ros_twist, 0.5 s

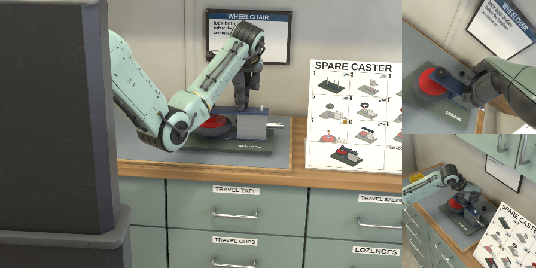R 659 -307 1042, 0 0 -100, 100 -4 0, 24, tips 18 35 148, 31 75 149, 8 80 150, -14 51 67. Base. Camera -1099 -354 1788, 90 8 -43, 9 -100 0

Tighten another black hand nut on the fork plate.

twist: {linear: {x: 0.032, y: 0.016, z: 0.000}, angular: {x: 0.00, y: 0.00, z: 0.00}}
gripper: {position: 0.034}
thumb: {thumb_x: 0.002, thumb_y: -0.003, thumb_z: 0.000}
index: {index_x: 0.000, index_y: 0.008, index_z: 0.002}
middle: {middle_x: 0.000, middle_y: 0.001, middle_z: 0.000}
ring: {ring_x: 0.000, ring_y: -0.005, ring_z: 0.024}
cmd_vel: {linear: {x: 0.000, y: 0.000}, angular: {z: 0.000}}
